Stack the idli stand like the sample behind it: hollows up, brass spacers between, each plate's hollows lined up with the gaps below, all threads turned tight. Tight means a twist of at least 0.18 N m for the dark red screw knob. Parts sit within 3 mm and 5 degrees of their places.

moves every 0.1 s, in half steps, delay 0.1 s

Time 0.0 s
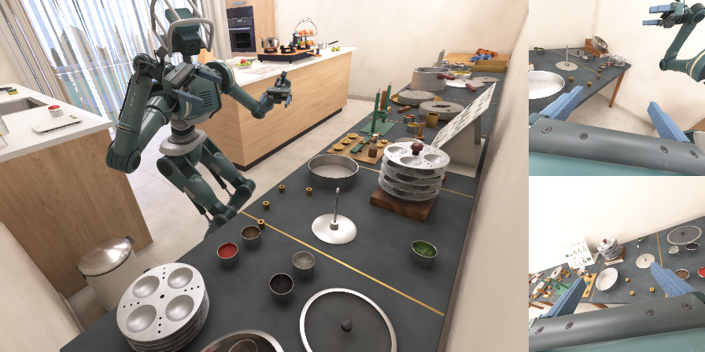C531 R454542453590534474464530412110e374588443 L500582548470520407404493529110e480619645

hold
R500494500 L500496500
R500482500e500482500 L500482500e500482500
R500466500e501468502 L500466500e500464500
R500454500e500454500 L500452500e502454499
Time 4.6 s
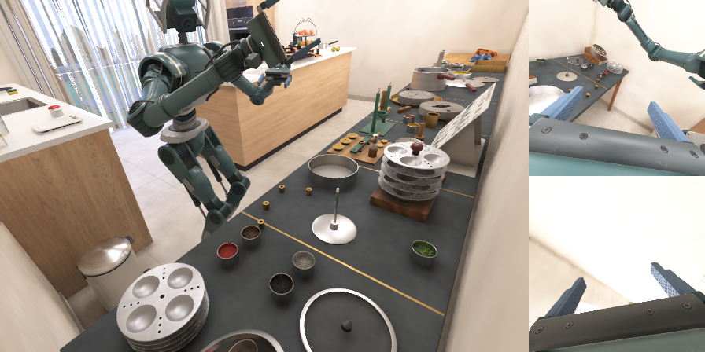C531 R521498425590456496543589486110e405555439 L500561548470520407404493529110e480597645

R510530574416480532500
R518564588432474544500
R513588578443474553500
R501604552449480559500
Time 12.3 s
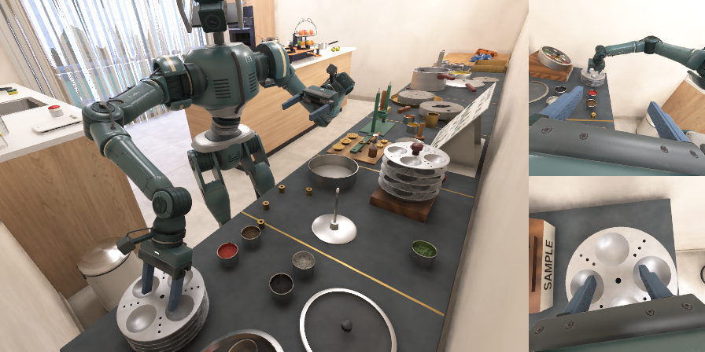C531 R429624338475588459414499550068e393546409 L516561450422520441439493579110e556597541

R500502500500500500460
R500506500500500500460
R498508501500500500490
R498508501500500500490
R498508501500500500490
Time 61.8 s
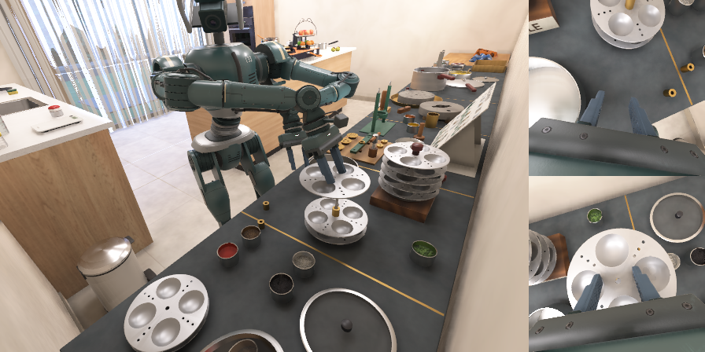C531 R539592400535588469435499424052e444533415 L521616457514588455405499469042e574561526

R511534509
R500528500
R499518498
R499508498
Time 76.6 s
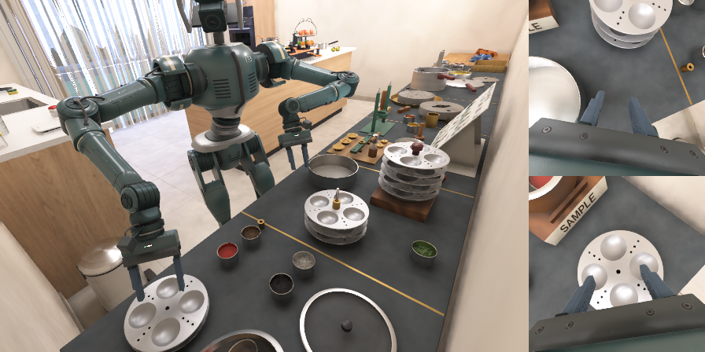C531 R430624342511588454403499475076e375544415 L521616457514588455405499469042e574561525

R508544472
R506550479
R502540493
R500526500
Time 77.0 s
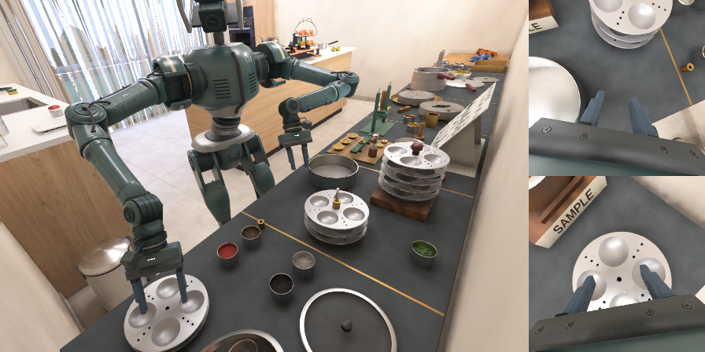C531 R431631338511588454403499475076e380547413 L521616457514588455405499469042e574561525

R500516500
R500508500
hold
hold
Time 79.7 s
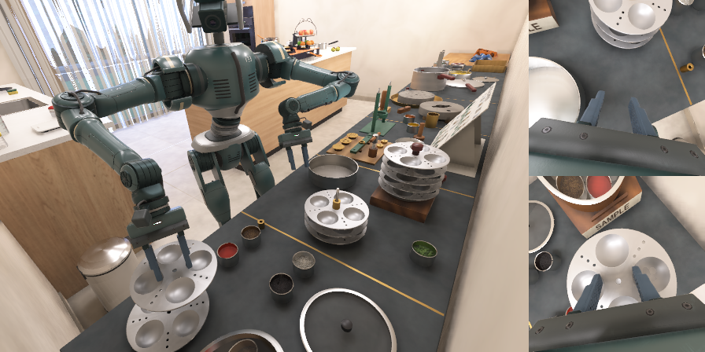C531 R442610346522588458413499451052e374540415 L521616457514588455405499469042e574561525

R585488566500470500500e522492489
R585488566500470500500e528490487
R583490567500470500500e531492486
R583490567500470500500e533496486
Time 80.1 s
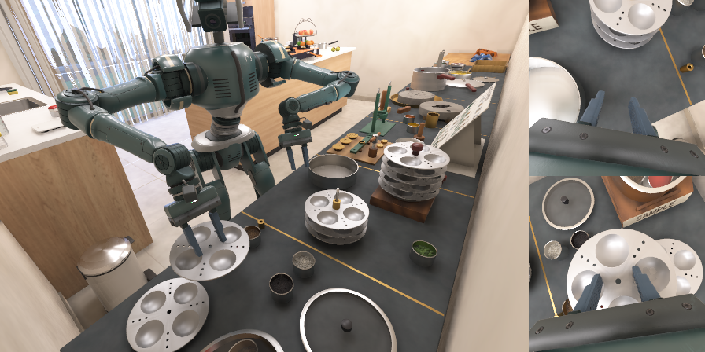C531 R460608360531588464426499433052e378538413 L521616457514588455405499469042e574560525

R583488567499470498500e538492486
R581490567502472499500
R579488566502472499500
R572486558500474500500
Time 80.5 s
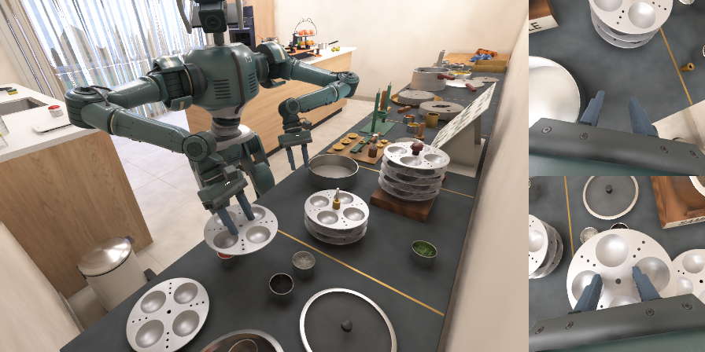C531 R478606374538588472442499419052e386537410 L521616457514588455405499469042e574561525

R559492549500478500500
R541496533500484500500
R525496520
R511496507499496498500
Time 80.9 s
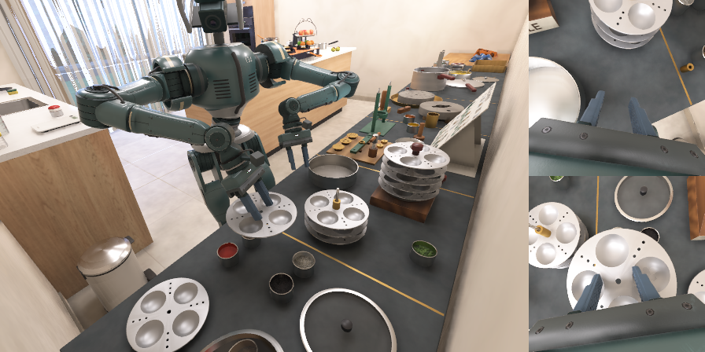C531 R489604384541588478454499411052e394537408 L521616457514588455405499469042e574561525

R502498501
hold
hold
hold
B509503500
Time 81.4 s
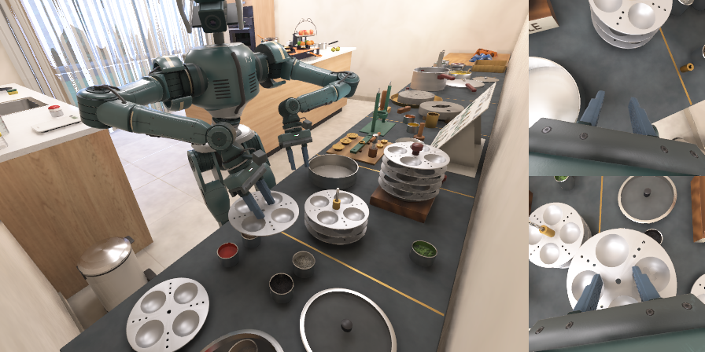C531 R490604384542588478455499411052e395537408 L521616457514588455405499469042e574561525

B524507501
B538511501
B542512502
B536510501
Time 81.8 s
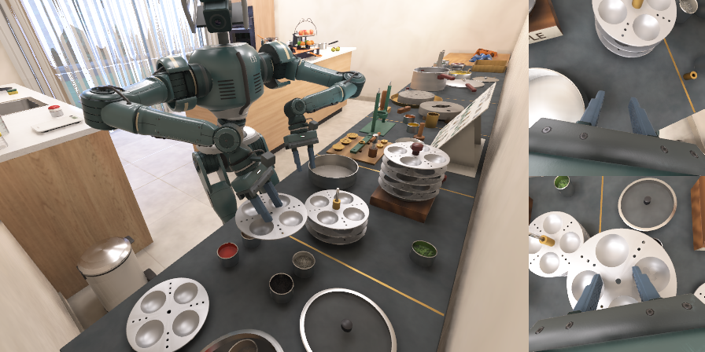C531 R497604379542588478455499411052e402537402 L528615452514588455405499469042e581561520

B521506501
hold
hold
hold
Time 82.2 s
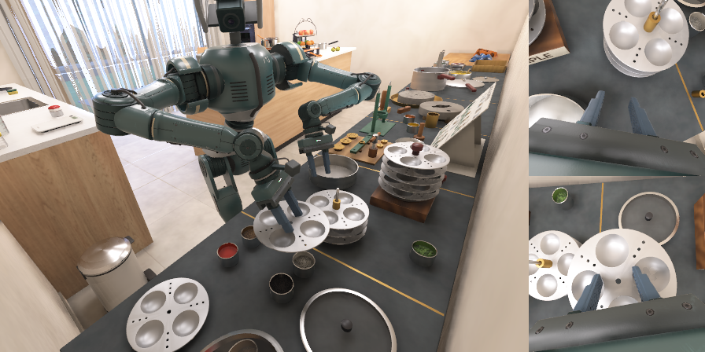C531 R506604372542588478456499410052e411537395 L537616445514588455405499468042e590561513

R500500500
L502502499
hold
hold
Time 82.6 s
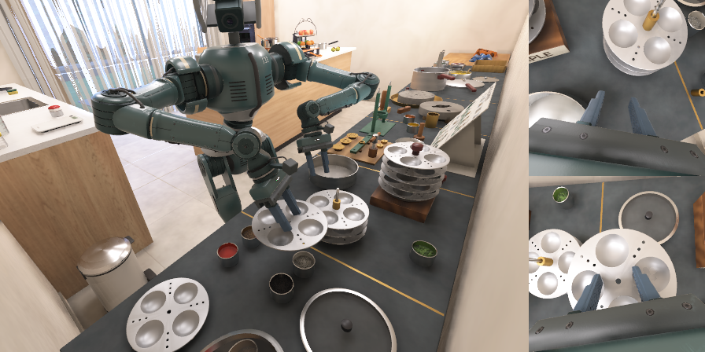C531 R506604372542588478456499410052e410537396 L536616445514588455405499468042e589561514

R508492506500496500500
R517480516500490500500
R533462527500482500500
R548452540500476500500
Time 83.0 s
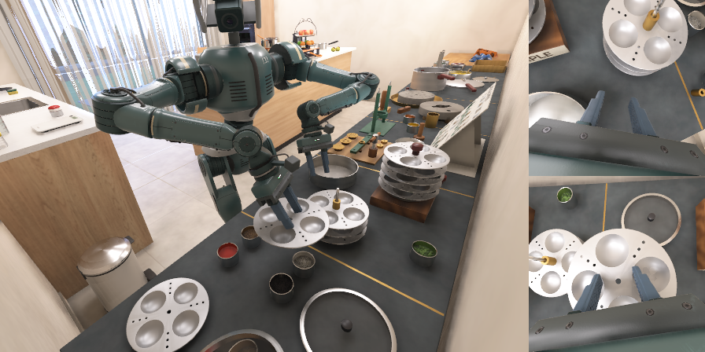C531 R507602374543588480459499409052e411536396 L536616445514588455405499468042e589561514

R561452550500472500500
R568462559500468500500
R575476563500468500500
R579490566500468500500e575494500
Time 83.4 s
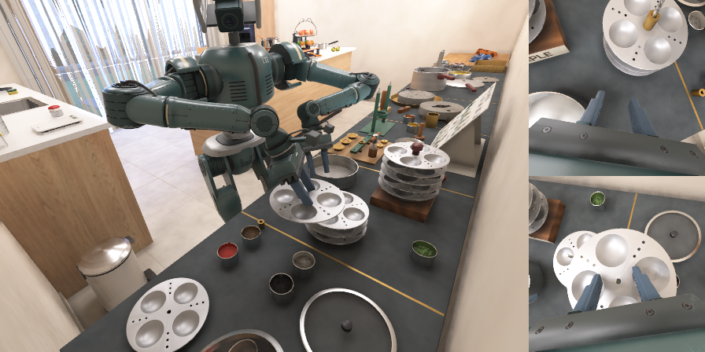C531 R518594382546588487475499403052e420533395 L536616445514588455405499468042e589561514

R581498567500468500500e578500503
R579500566500468500500e580506507
R565508556500474500500e567510509
R548516542502480499500e548512508
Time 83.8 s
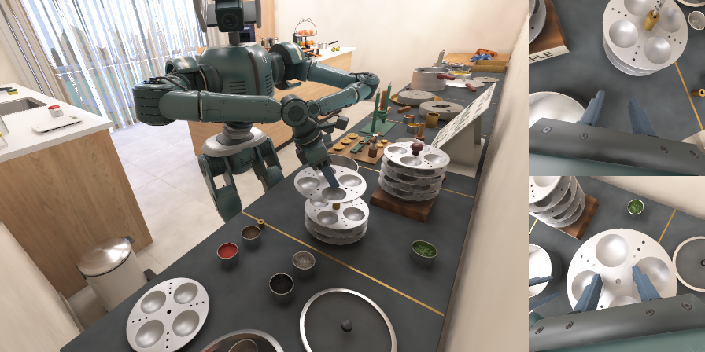C531 R537592398546589500502499400052e437533396 L536616445514588455405499468042e589561514

R526526523502488499500
R509532508
R500528500
R499516498
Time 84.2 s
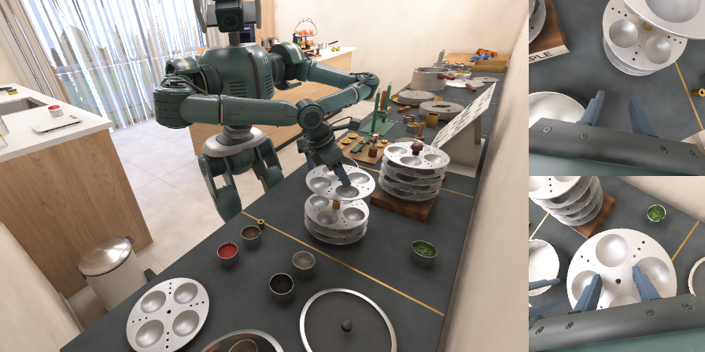C531 R543597404546589505512500401052e444536397 L536616445514588455405499468042e589561514

R499506498
R498502501
hold
hold
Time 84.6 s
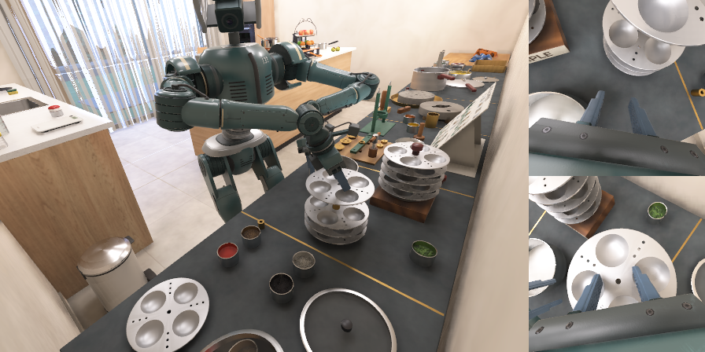C531 R543599404546588505511500401052e444538397 L536616445514588455405499468042e589561514

R500504500
R499512502498500499500
R499518502
R498518501
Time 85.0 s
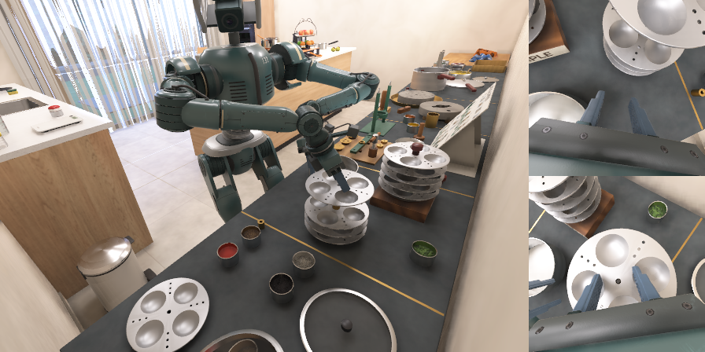C531 R543601404546588504511499401052e444538397 L536616445514588455405499468042e589561514

R500518500
R500518500
R500518500
R500518500
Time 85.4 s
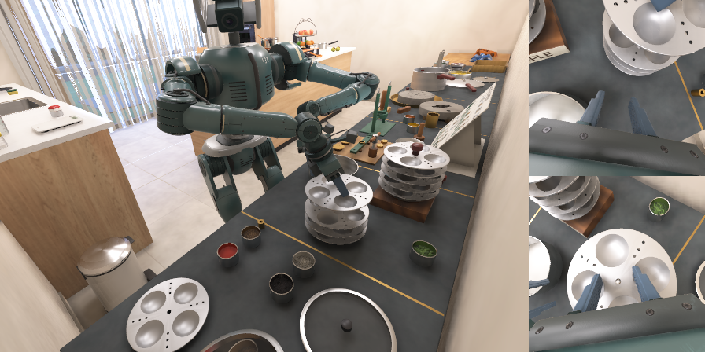C531 R543605404547588504511499401052e444540397 L536616445514588455405499468042e589561514

R500510500
hold
hold
hold
hold
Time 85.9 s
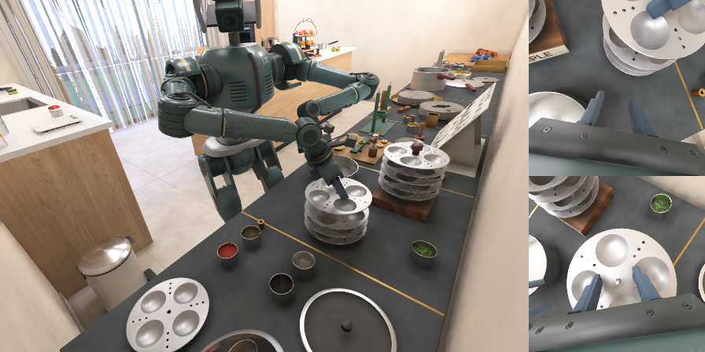C531 R543607404547588504512499401052e444541397 L536616445514588455405499468042e589561514

R500516500
R500530500
R500530500
R500520500
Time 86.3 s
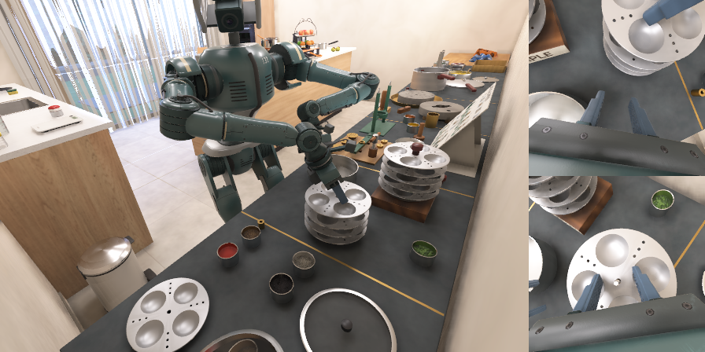C531 R543611404547588504511499401052e445543397 L536616445514588455405499468042e589561514

hold
R500504500500500500512
hold
hold
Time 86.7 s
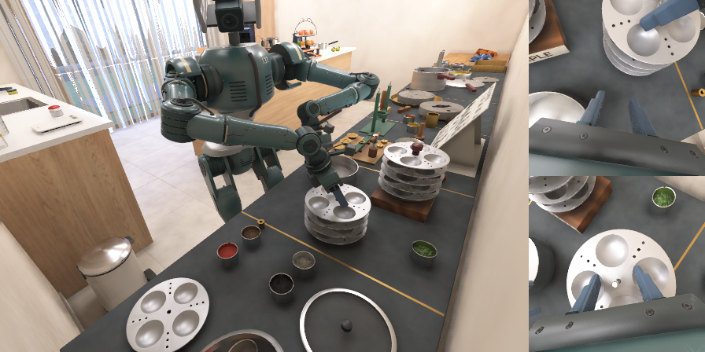C531 R543613404547588504511498401061e445544397 L536616445514588455405499468042e589561514

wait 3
R500490500
R498478501
R489458499
R476442497500502500500
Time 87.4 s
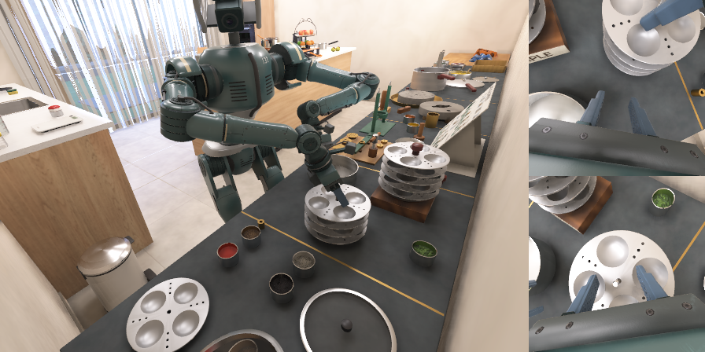C531 R543612404547588504512498401064e445543397 L536616445514588455405499468042e589561514

R461442487500508500500
R448454480500516500512 L498500499
R441478470501524502500e444472494 L492502494500504500500
R441498464501532502500 L482504489500508500500
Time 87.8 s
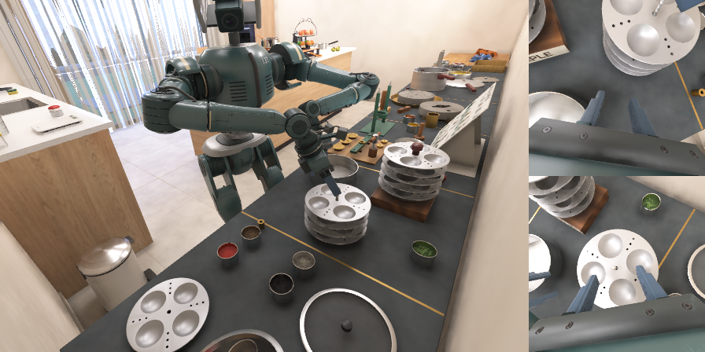C531 R535600402547588501505498400066e436537395 L536616445514588455405499468042e589561514

R440508462502538499500 L466510479502514499500
R440510460500538500500 L451514469502520499500
R439510458500538500500 L433518460502528499500
R438510460500538500500 L423520452502532501500
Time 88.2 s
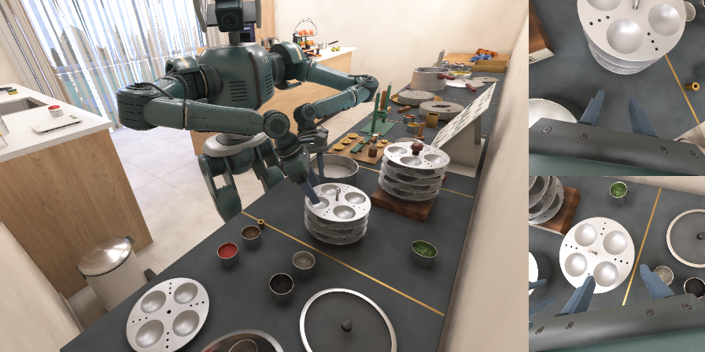C531 R522600394546588489480499402076e424535395 L529618441510589455402499478042e586562507

R438510462500538500500 L418522450502534501500e457508434
R438510462500538500500 L416522450502536499500e453504433
R438510460500538500500 L416520450500536500500e450504438
R438508460501538502500 L418520450500534500500
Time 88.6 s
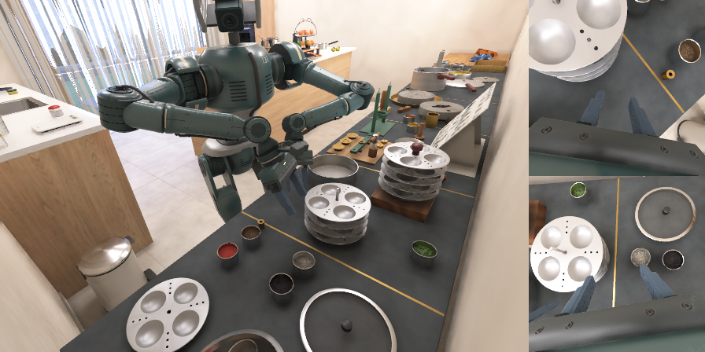C531 R509602385542588477453499412076e413535395 L512622430498590456400500503042e577564493

R438508462501538502500 L418522450502534499500
R438510462500536500500e461498510 L420522451502534499500
R438510460500536500500 L430518456502530501500
R436508461500538500500 L441514465501526502500
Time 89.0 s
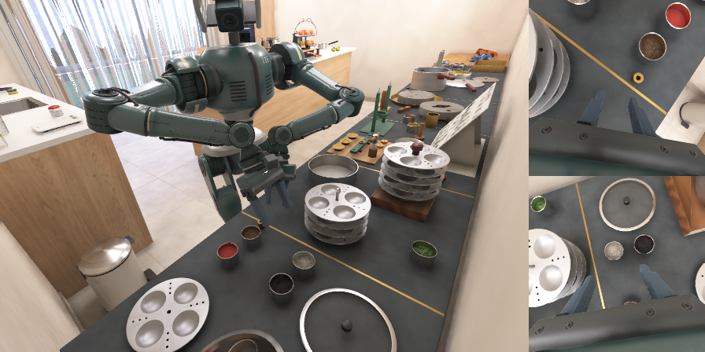C531 R496604377534588466430499428076e404536397 L494627419488590459404500528042e565566481

R436508463500538500500 L460508477500518500500
R436508463500538500500 L477506486500510500500
R438510462499538502500 L489502493
R436510463501538502500
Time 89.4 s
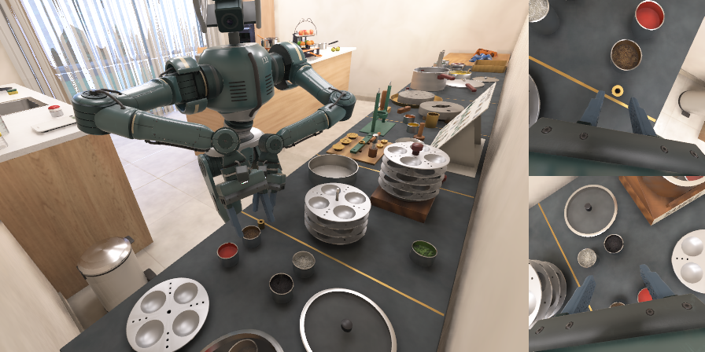C531 R482606369523588458413500450076e397538400 L485629414482590461409499542042e557567476

R436508463500538500500
R435508463500538500500e480500510
R437510465500536500500e482496510
R437508465500536500500 Le499494498
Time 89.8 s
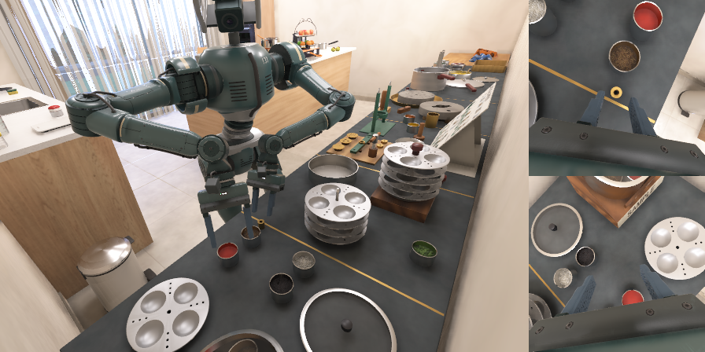C531 R468608361510588454403499477076e392539402 L485629414481590461409499542042e557567476

R443508469500534500500e485504507
R450506473499530502500
R465508481501520502500
R479502487500512500500
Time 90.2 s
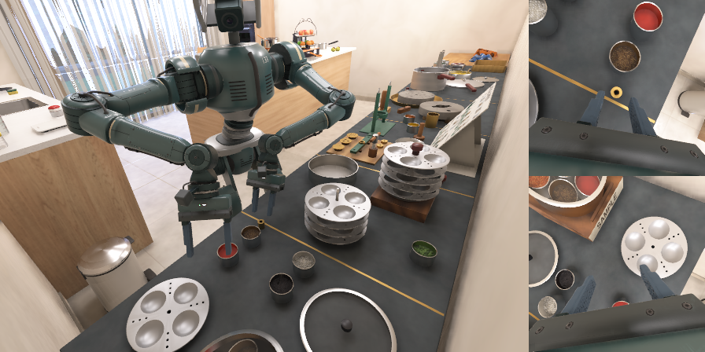C531 R455610354498588452400499502076e388539403 L485629414482590461409499542042e557566476

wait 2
R500500500
hold
L499502498
L493518485499502498500
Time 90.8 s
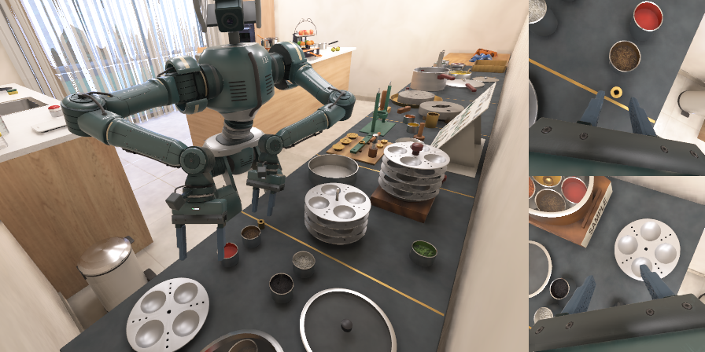C531 R453610352496588452400499507076e388539404 L485629414481590461409499542042e557566476

L488534474
L492540480
L498538492
L500528500
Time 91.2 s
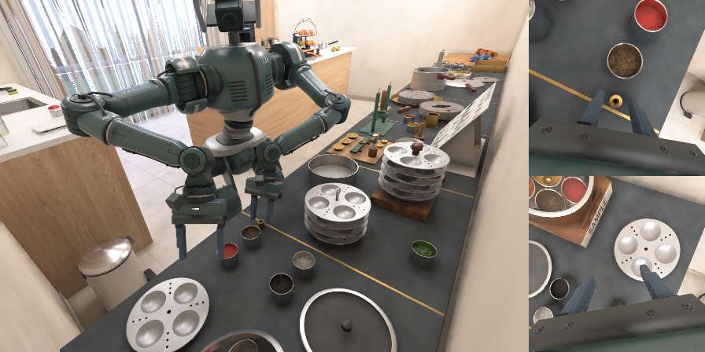C531 R453610352496588452400499507076e388539404 L483635410482591462409500542042e552569474

L500518500
L500508500
hold
hold
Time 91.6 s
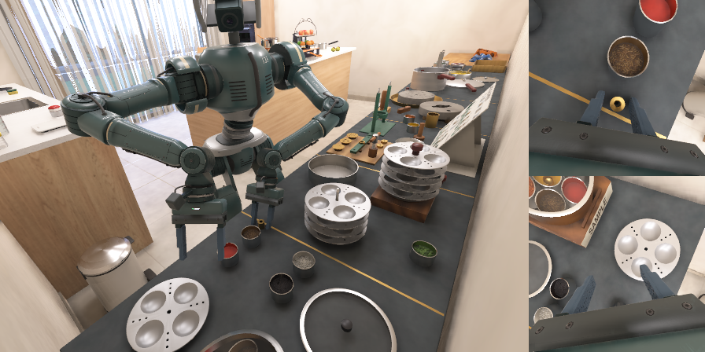C531 R453610352496588452400499507076e388539404 L483640410482590461409500542042e551571475

L500500500500500500460
L500500500500500500460
L500500500500500500460
hold
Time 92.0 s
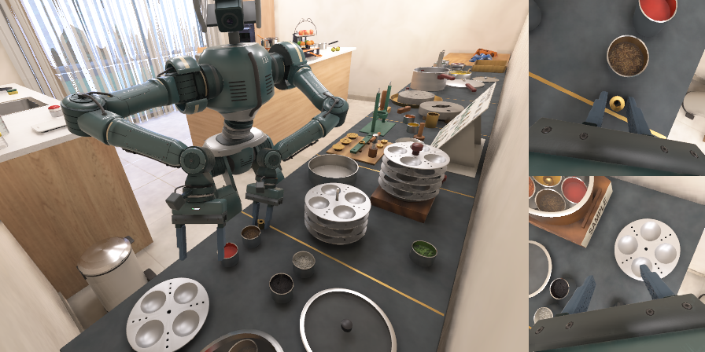C531 R453610352496588452400499507076e388539404 L483640410482590461409500542028e551571475

hold
hold
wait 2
L500482500
L502464499
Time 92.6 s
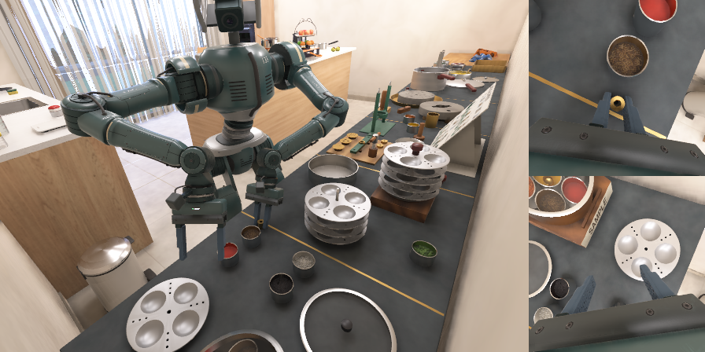C531 R453610352496588452400499507076e388539404 L483640410482590461409500542021e551572475

L506446498500498500500
L510434499500494500500
L523420499500490500500
L535412500500486500500
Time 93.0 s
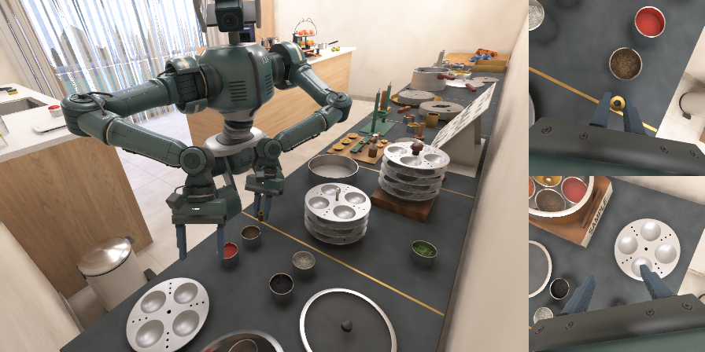C531 R453610352496588452400499507076e388539404 L484629410483590461409500541021e554566474

L542408500502482499500
L544408499502480499500
L543410497500480500500
L546414499500482500500e531448512
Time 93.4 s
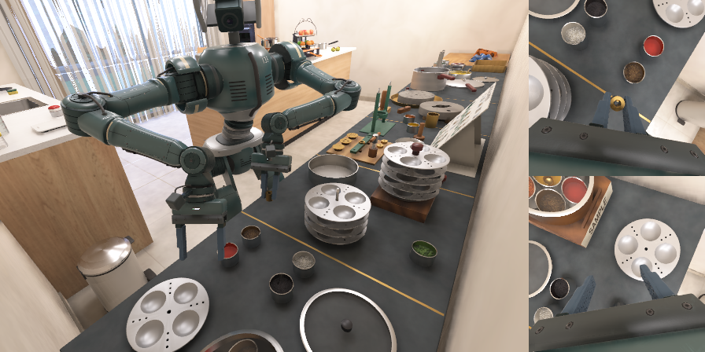C531 R453610352496588452400499507076e388539404 L493610410488591460404500529021e561557475

L558428499500482500500
L568446498500482500500
L581468498500480500500
L594486499500480500500
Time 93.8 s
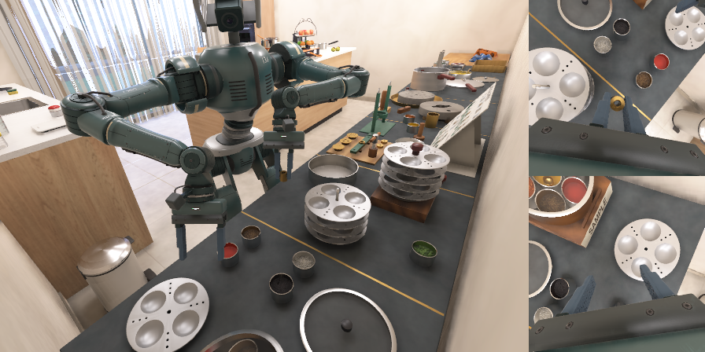C531 R453610353496588452400499507076e388539404 L505594410493590458401500516021e568548479

L600502499500480500500
L602510498500482500500
L596518500500482500500
L588524501500484500500
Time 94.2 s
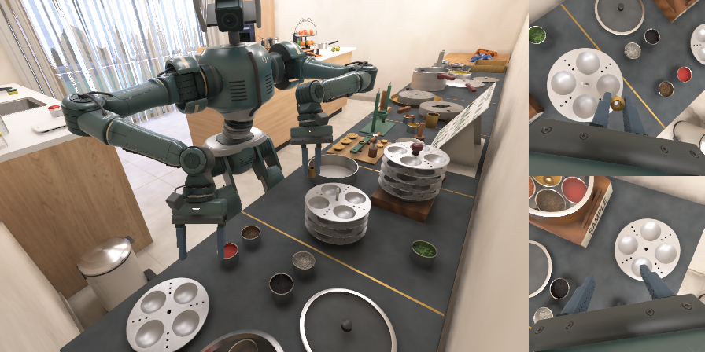C531 R453610353496588452400499507076e388539404 L525593409499590457400499501021e577547488

L565520499500488500500
L541512498499492498500
L519506501
L504502501
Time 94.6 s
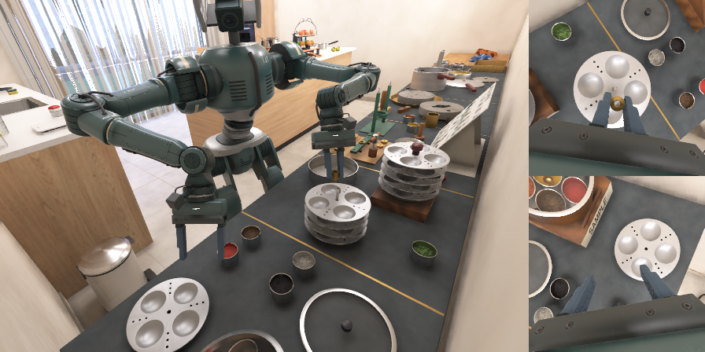C531 R453610353496588452400499507076e388539404 L540597409503590457400499492021e582549494

hold
hold
hold
L500502485501500502500
L500506473
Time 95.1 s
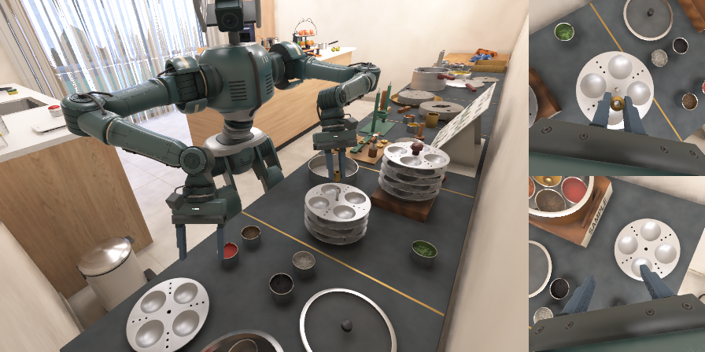C531 R453610352496588452400499507076e388539404 L540597409504590457400500492021e582549494

L500512473
L500514479
L501514489500500500500
L501520496
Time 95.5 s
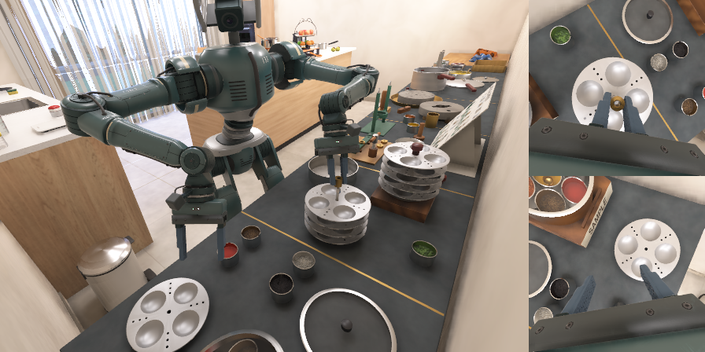C531 R453610352496588452400499507076e388539404 L540599404503591458400499492021e579551491

L500536500
L500550500
L500546500
L500532500
